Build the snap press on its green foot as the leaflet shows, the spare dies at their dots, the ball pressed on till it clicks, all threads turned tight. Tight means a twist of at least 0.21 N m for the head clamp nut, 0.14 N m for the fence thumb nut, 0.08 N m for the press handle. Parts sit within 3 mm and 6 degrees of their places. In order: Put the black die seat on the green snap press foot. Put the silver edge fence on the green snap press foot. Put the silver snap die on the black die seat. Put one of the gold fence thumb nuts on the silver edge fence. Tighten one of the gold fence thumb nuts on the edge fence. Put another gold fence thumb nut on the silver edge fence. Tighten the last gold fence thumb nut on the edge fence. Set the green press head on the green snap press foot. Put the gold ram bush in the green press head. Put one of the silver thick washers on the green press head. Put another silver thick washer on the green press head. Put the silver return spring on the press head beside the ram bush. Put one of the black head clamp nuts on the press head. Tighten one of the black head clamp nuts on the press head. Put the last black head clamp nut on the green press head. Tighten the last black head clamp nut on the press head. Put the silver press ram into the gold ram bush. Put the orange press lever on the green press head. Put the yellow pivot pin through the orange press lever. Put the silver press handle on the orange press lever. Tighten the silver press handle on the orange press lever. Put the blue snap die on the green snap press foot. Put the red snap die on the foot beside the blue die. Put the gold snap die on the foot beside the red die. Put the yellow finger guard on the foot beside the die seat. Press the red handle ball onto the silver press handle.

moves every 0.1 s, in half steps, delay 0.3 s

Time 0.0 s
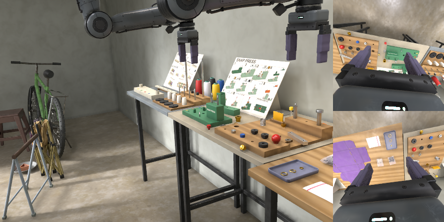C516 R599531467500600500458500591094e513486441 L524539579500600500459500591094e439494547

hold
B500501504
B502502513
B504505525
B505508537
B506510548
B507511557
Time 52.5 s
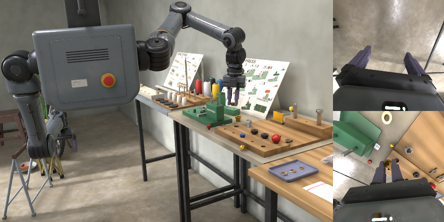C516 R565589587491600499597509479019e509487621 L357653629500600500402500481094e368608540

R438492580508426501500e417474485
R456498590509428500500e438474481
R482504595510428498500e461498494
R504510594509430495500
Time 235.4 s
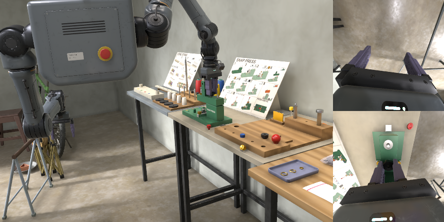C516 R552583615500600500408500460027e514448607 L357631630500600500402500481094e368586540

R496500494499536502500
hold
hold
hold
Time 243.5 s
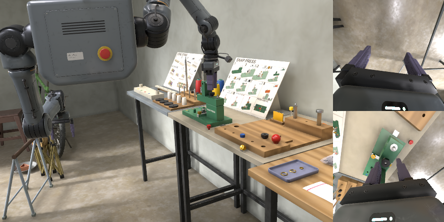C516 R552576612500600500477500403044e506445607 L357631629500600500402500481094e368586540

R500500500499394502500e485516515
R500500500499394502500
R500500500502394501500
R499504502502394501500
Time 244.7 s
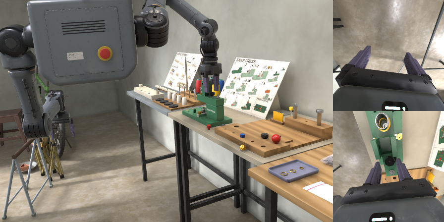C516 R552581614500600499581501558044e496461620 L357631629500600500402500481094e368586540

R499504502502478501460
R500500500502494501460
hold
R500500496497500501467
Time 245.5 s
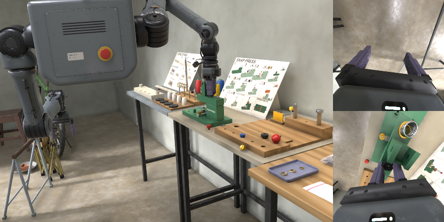C516 R552583615500600501550500586027e495465623 L357631630500600500402500481094e368586540

R498500490497552501500
R498500490497576501500e514480489
R498500490496594500500e517476486
R499500488496600500500e517476486
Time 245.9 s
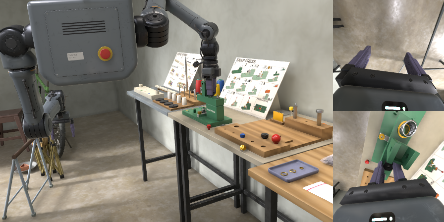C516 R552583616500600501561500579027e496464622 L357631630500600500402500481094e368586540

R497500488497600501500e517480486
R497500488497584501500e514484489
R497500488496564500517e511486490
R497500488497536503500e507490494
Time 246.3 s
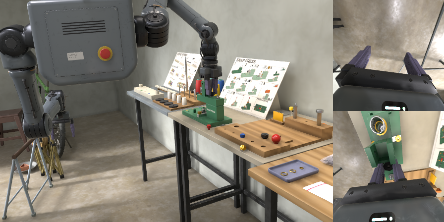C516 R552583616500600500595500531027e499460620 L357631630500600500402500481094e368586540

Re503498497
hold
R499500497498502499500
hold
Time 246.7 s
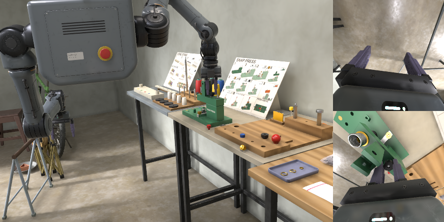C516 R552583615500600500599500484032e501458618 L357631630500600500402500481094e368586540

R499500502500496500500
R500500500499476502500
R501500498499452502500
R500500500500428500500e489514510
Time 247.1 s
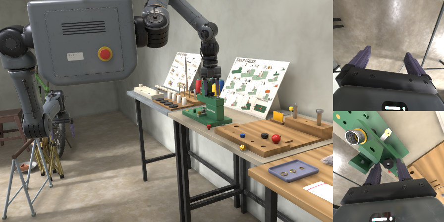C516 R552583614500600499599500484044e501458618 L357631630500600500402500481094e368586540

R499500502502410501500
R500502500501402503500
R501502498499402502500e486520511
R500500500500418500500
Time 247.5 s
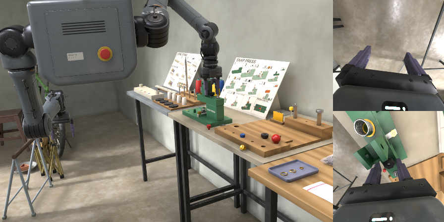C516 R552583614500600499596500527044e498461620 L357631629500600500402500481094e368586540

R500500500500440500460
R500500500500468500460
R500500500502490501460
hold
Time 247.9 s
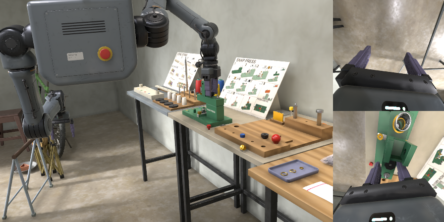C516 R552583614500600499563501578044e496464622 L357631629500600500402500481094e368586540

hold
hold
hold
R498500499497502501462
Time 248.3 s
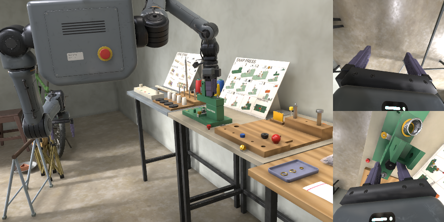C516 R552584614500600499551501586044e495465623 L357631629500600500402500481094e368586540

hold
hold
hold
hold
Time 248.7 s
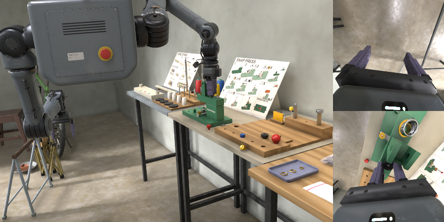C516 R552583615500600500551500586029e495465623 L357631630500600500402500481094e368586540

R495500491497524501500
R493500490497550501500
R493500490497574501500e514480489
R492500492499592502500e517474486
R492500492499600502500e517476486
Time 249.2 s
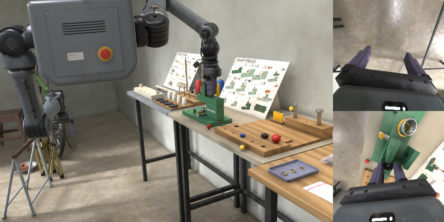C516 R552583615500600500561500579029e496465622 L357631630500600500402500481094e368586540

R492500492497598501500e515478485
R492500492497582501500e515480487
R492500492499562502515
R492500492499536502500
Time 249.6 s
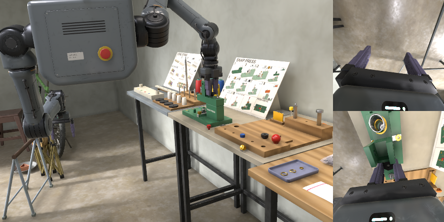C516 R552584615500600500598500522029e500460619 L357631630500600500402500481094e368586540

hold
hold
hold
R502500501
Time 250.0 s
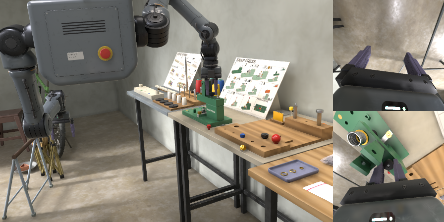C516 R552584615500600500599500484034e502458618 L357631630500600500402500481094e368586540

R502500501500494500500
R500500500500458500500
R500500500500426500460
R500500500500446500460
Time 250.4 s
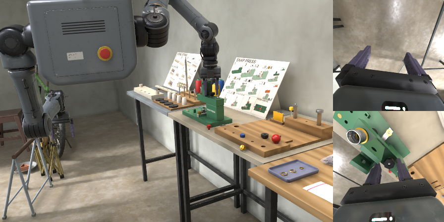C516 R551584614499600500599501485044e502458618 L357631629500600500402500481094e368586540

R500500500500480500460
hold
hold
R500500500500502500463
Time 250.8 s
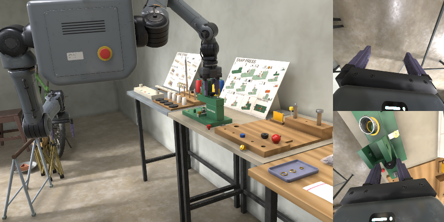C516 R551584614499600499598501522044e499460620 L357631629500600500402500481094e368586540

hold
hold
hold
hold
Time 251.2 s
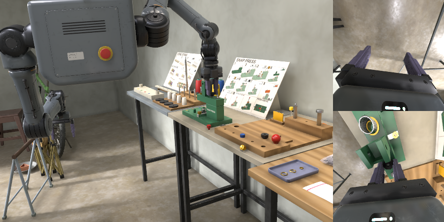C516 R552584614500600499597500522027e499461620 L357631630500600500402500481094e368586540

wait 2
R492500499499524502500e506488492
R492500499499552502500e512482488
R492500499499576502500e515482487
R492500499499594502500e517480486
R494500499499600502500e518478484
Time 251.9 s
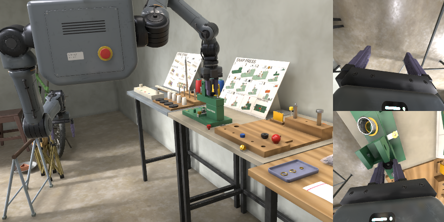C516 R552584614500600499600500510027e500459619 L357631629500600500402500481094e368586540

R496500500500602500500
R496500500500604500500
R498500499500602500500e525478478
R498500499500602500500
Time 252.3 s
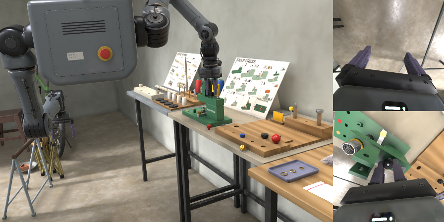C516 R551584614500600499582500443027e504455616 L357631629500600500402500481094e368586540

R499500497500602500500
R499500497498604499500
R501500498500484500500e497502503
hold
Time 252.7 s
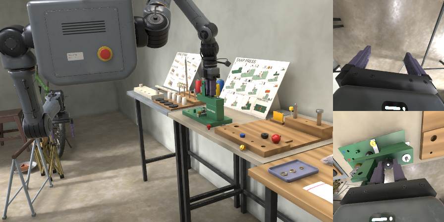C516 R551584615499600500518500402027e509451612 L357631630500600500402500481094e368586540

R499500497
hold
hold
R499500497498508499500
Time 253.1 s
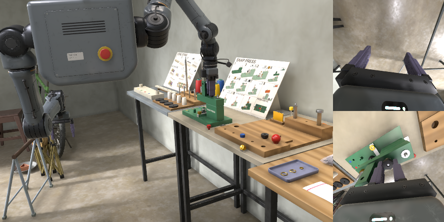C516 R551584615499600501514501401027e509451612 L357631630500600500402500481094e368586540

R499500497498522499500
R499500497498532499500
R501500498498532499500
R501500498499526502500
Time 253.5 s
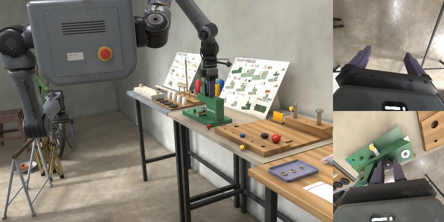C516 R551584615500600501508501400027e509451612 L357631629500600500402500481094e368586540

R501500498497520501500
R502500496497514501500
hold
hold
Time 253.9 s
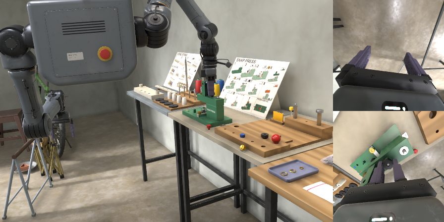C516 R551584615499600501493501400027e510450611 L357631629500600500402500481094e368586540

hold
R502500496498508499510
R502500496498508499506
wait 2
R502492505498500499500
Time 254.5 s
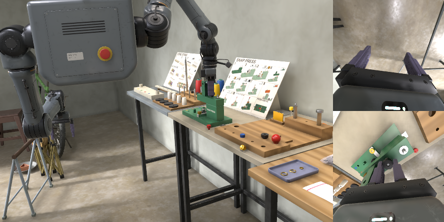C516 R551584615500600501491501400027e510450611 L357631630500600500402500481094e368586540

R501476503497494501500
R499458502498492499500
R498442504498496499500
R502438495500496500500e478456466
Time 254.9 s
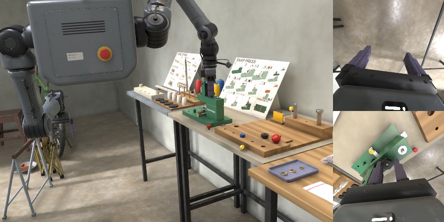C516 R551583615500600501492501400033e510450610 L357631629500600500402500481094e368586540

R501500503500500500500
hold
hold
hold
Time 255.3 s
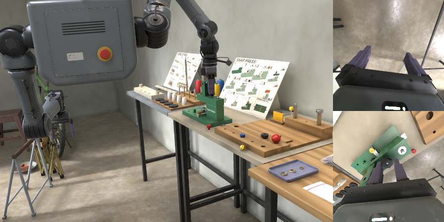C516 R551580615500600500495500400032e508449610 L357631629500600500402500481094e368586540

hold
R499500502500502500500
R502496501500506500500
R502494501500514500500
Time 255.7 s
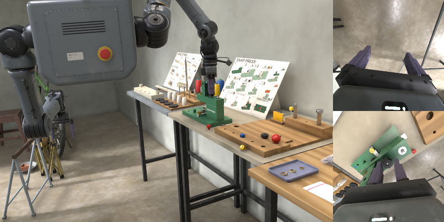C516 R551581615500600500495500400033e508449610 L357631629500600500402500481094e368586540

R504492500500526500500
R506492501500534500500
R504494502498536499500
R500498500498536499500
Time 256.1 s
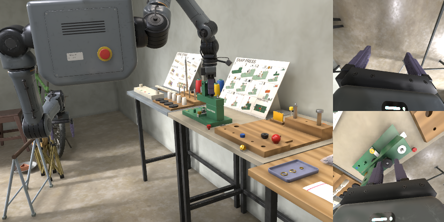C516 R552581615500600501484501401033e509448609 L357631629500600500402500481094e368586540

R497500501498536499500
R499500502499536502506
R501500503500536500500e515494487
R502502501500534500500
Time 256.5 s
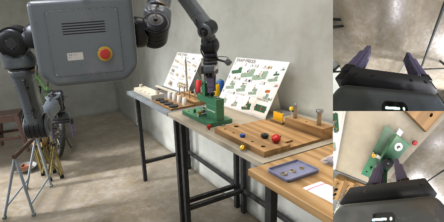C516 R552580615500600500457500410033e509447608 L357631629500600500402500481094e368586540

R498504499500532500500
R498506499500530500500
R500510500500522500500
R502510501500514500500
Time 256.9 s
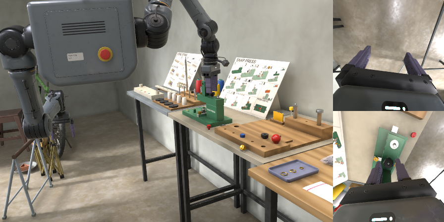C516 R552581615500600500435500424039e512446606 L357631629500600500402500481094e368587540

R500508500
R500508500
R500506500
R500504500
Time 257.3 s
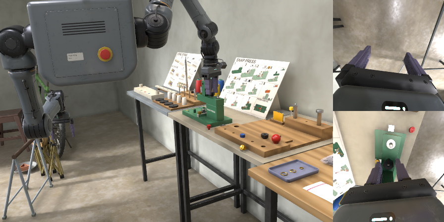C516 R552583615500600500426500433039e514447606 L357631629500600500402500481094e368587540

R498502499500500500461
hold
R500500500
hold
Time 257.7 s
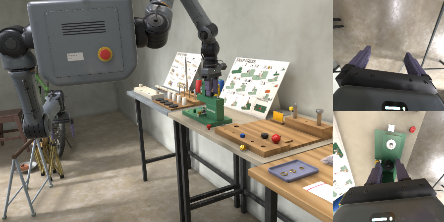C516 R552584615500600500426500433039e514448607 L357631629500600500402500481094e368587540

hold
hold
hold
hold
